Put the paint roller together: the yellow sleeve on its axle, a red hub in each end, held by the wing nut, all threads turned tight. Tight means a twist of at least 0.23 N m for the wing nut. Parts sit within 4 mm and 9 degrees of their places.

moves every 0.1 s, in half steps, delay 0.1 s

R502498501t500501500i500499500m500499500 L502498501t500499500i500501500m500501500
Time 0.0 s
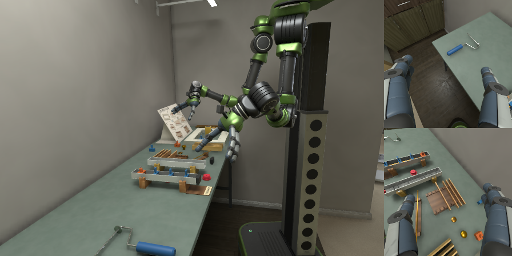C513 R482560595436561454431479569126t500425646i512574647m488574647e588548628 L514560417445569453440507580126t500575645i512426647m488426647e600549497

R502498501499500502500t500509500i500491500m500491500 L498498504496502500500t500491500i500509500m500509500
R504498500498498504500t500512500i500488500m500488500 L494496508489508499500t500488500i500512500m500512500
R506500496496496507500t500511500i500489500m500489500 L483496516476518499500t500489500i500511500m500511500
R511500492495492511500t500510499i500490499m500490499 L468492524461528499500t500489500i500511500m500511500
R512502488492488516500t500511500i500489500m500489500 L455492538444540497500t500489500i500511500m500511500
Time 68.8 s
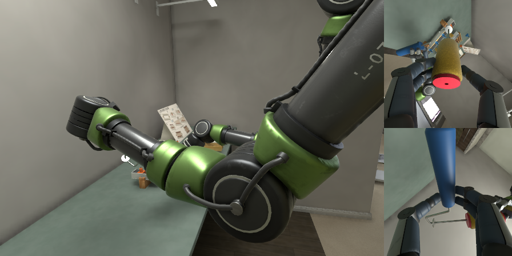C513 R464580433424527441525428435022t500480644i512519646m488518646e581550403 L444540418511557581450432554042t500530645i512471646m488470646e518536316

L504504495
L508502497i500526492m500530489
L508498502
L505496504
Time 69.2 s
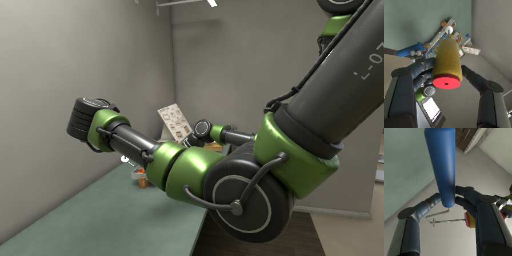C513 R464580433424527441525428435022t500480644i512518646m488518646e581550403 L444541418510557581450432554042t500530645i512471646m488470646e519537316

hold
L500500500
L501502498
hold
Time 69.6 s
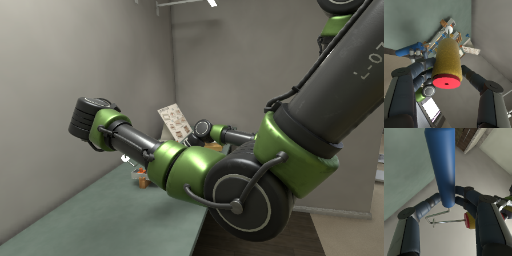C513 R464580433424527441525428435022t500480644i512518646m488518646e581550403 L445541419510557581450432554042t500530645i512471646m488470646e519537317

hold
hold
L500506504498500499500
L496516513
L490530529
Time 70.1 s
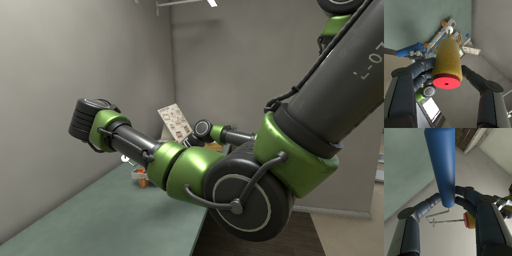C513 R464580433424527441525428435022t500480644i512518646m488518646e581550403 L444542419510557581450432554042t500530645i512471646m488470646e518537317

L487544540
L484550546498500499500
L485548544
L489536532
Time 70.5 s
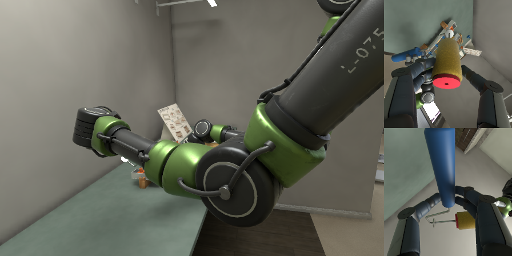C513 R464580433424527441525428435022t500480644i512518646m488518646e581550403 L442549426511558581450433555042t500530645i512471646m488470646e515532322

Ri500472486 L494524522
L496516513500500500500
L497512510
L498510508
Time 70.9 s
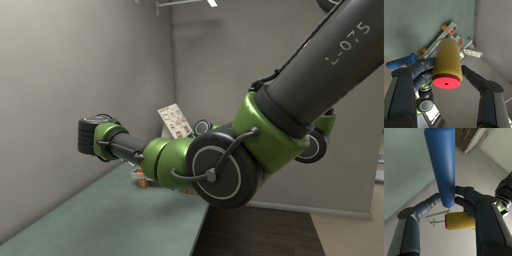C513 R464581433424527441525428435022t500480644i512518646m488518646e581550403 L440553430511558581450433555042t500530645i512471646m488470646e513530324

L499508506
hold
hold
hold
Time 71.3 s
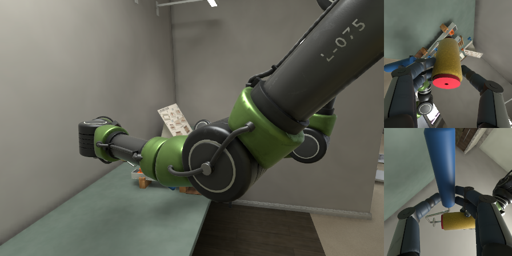C513 R464581433424527441525428435022t500480644i512518646m488518646e581550403 L440555432511558581450433555042t500530645i512471646m488470646e512529325

hold
L498498499499502497500
L495498502
L494500504499504497500
L496502505
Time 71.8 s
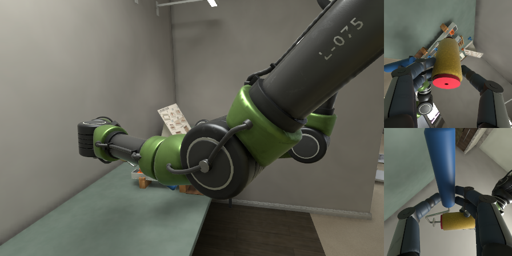C513 R464580433424527441525428435022t500480644i512518646m488518646e581550403 L439555432512558580449434555042t500530645i512471646m488470646e511528326

L497504501503502499500
L499504497509502500500
L504504495507498504500
L508500497503494508500
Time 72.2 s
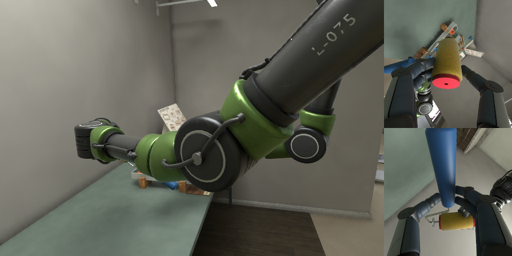C513 R464581433424527441525428435022t500480644i512518646m488518646e581550403 L439557433514557581450433555042t500530645i512471646m488470646e509526326

L510496503495492506500
L506494505490494502500
L501496503494500499500
L498498499501504498500
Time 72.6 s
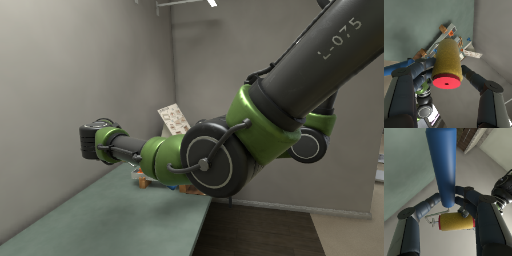C513 R464580433424527441525428435022t500479644i512518646m488518646e581550403 L439557434510559580450434555042t500530645i512471646m488470646e511528327

L497500496504504497500
hold
hold
hold
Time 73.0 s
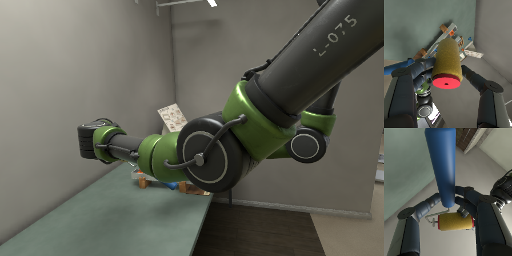C513 R464580433424527441525428435022t500479644i512518646m488518646e581550403 L439557434512558580450434555042t500530645i512471646m488470646e510527327

hold
L502496496
hold
L502502501
L502508505501498503500
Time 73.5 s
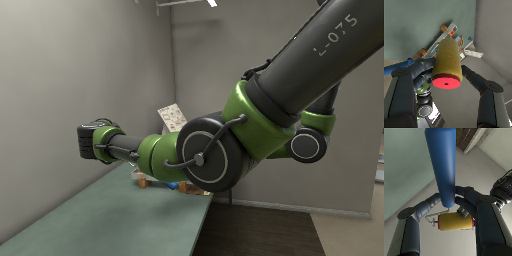C513 R464580433424527441525428435022t500480644i512518646m488518646e581550403 L439557434512558581450434555042t500530645i512471646m488470646e510527327

L500512509
L500512509
hold
L502504501
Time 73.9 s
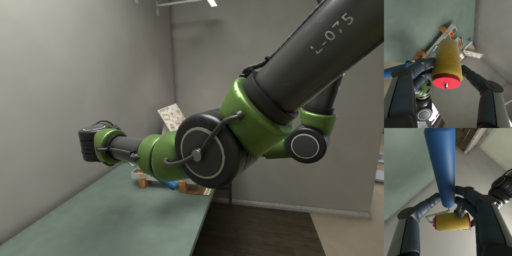C513 R464580433424527441525428435022t500479644i512518646m488518646e581550403 L438559436511558581450433555042t500530645i512471646m488470646e509525328

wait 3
Lt500475492i500520494m500523492
Lt500491498i500507499m500508498
Lt500501500i500499500m500499500
Lt500502500i500498500m500498500
Rt500529487 Lt500503500i500497500m500497500
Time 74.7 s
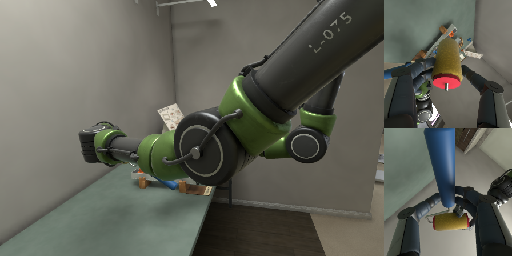C513 R464580433424527441525428435022t500479644i512518646m488518646e581550403 L438559436511558581450433555044t500531645i512470646m488469646e509525328

Lt500504500i500496500m500496500
Lt500513500i500487500m500487500
Lt500513500i500487500
Li500490500m500491500
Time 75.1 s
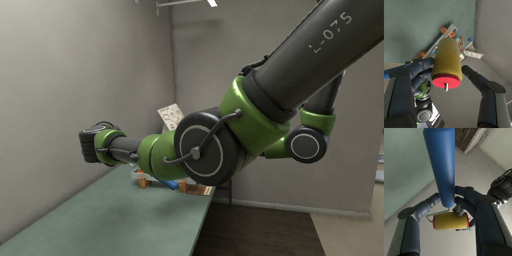C513 R464580433424527441525428435022t500479644i512518646m488518646e581550403 L438559436511558581450433555055t500536645i512465646m488464646e509525328

Lt500504500
hold
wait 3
L495496491
L486496480
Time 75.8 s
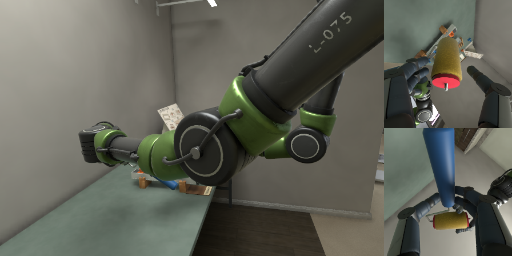C513 R464580433424527441525428435022t500479644i512518646m488518646e581550403 L438560436511558581450433555073t500546645i512455646m488455646e509525328

L468496462
L453498446t500495500i500505500m500505500
L444500428496500500500t500487500i500512500m500513500
R502498496 L448506416491502500500i500512500
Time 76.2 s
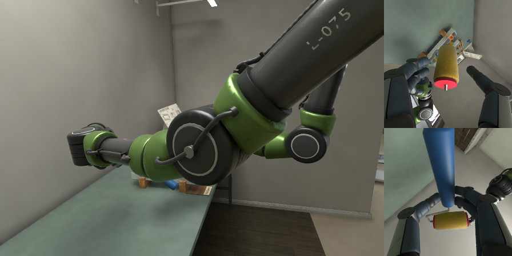C513 R464580433424527441525428435022t500479644i512518646m488518646e581550403 L433559430511558581450433555070t500544645i512457646m488457646e507524327

L480520419479502503500t500488500i500512500m500512500
L516532426468504506500t500488500i500512500m500512500
L548540434460506509500t500488500i500512500m500511500
L563542440455506509500t500489500i500511500m500511500
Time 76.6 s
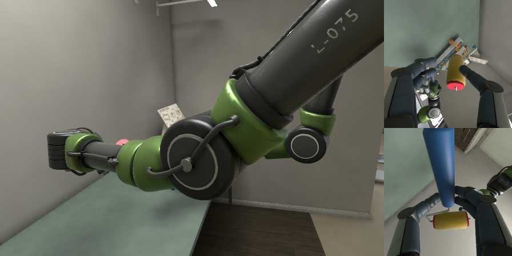C513 R464581433424527441525428435022t500479644i512518646m488518646e581550403 L430563418511568573452439563040t500529645i512471646m488472646e505526322

L568546444454504508500t500493498i500506499m500505499
L568548444454504508500t500498500i500502500m500501500
L565548445454504508500t500495498i500504499m500503499
L565548445454506508500t500484494i500512496m500512496
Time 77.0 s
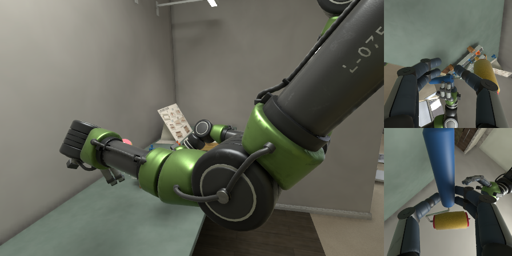C513 R464580433424527441525428435022t500479644i512518646m488518646e581550403 L440572408509584553457455578024t500520644i512479646m488479646e515534318

L565548445454506508500t500499500i500502500m500501500
L568548444454506508500t500490497i500509498m500508498
L569546445454506508500t500509504i500495503m500496503
L568546447454506508500i500496502m500497502
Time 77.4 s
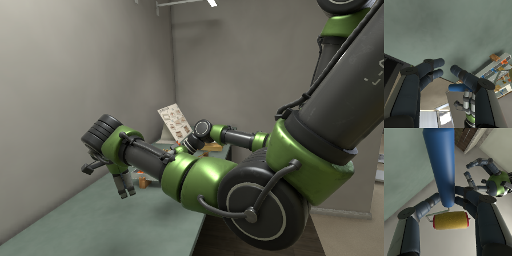C513 R464581433424527441525428435022t500479644i512518646m488518646e581550403 L452581398505596527462477590008t500511642i512487645m488486644e525540315

L562544450456506507500
L555540456461504507500
L541530467471502506500
L529520477480502504500
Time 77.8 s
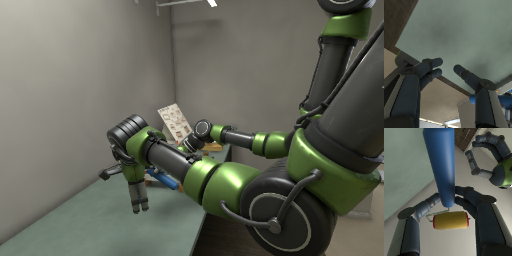C513 R464581433424527441525428435022t500479644i512518646m488518646e581550403 L460587391502600506465495593021t500520645i512482647m488482646e530542315

L516510486
L509504491
hold
hold
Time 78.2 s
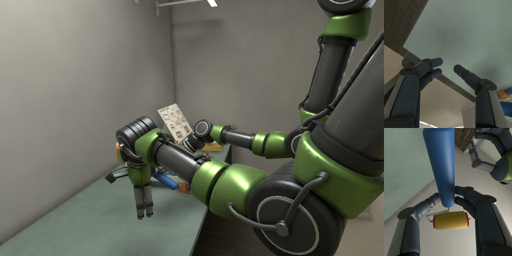C513 R464581433424527441525428435022t500479644i512518646m488518646e581550403 L463589389500600500465500594021t500520645i512481647m488481646e532543314

hold
B500499500
B500497500
B500493500
B501490500
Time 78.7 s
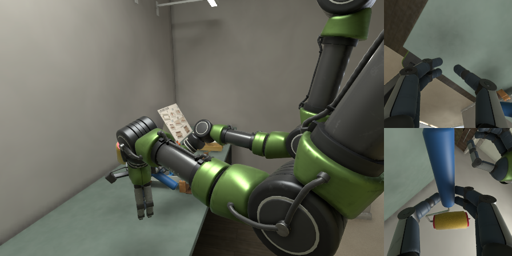C513 R464580433424527441525428435022t500479644i512518646m488518646e581550403 L463589389501600500465500594021t500520645i512481647m488481646e533543315

B501486500
B501483500
B501479500
B501476500
